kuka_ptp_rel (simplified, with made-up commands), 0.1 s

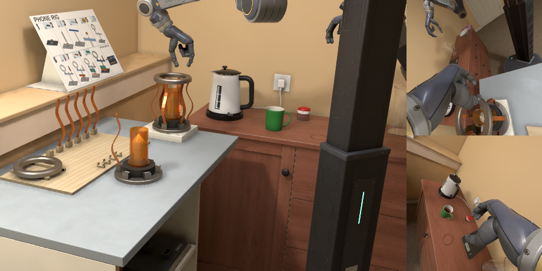R joints 89 46 -57 129 54 -91 10, 404 -338 381, 20 1 -98, 98 0 20, 46, tips 15 16 124, 23 77 125, 6 77 125, -10 41 66, -21 39 59. L joints -3 98 123 45 -100 -109 -151, 533 245 302, -2 -6 -100, 44 89 -6, 15, tips 15 -26 124, 16 -68 125, 6 -44 75, -10 -40 66, -22 -39 60. Torso joints 790. Base. Camera -1107 981 637, 84 -43 -32, -44 -90 4

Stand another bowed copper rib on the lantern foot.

R: GRIP(46.4)
L: PTP_REL {A1 4.26, A2 -1.38, A3 0.82, A4 -3.22, A5 2.27, A6 2.16, A7 5.48}
L: GRIP(15.5)
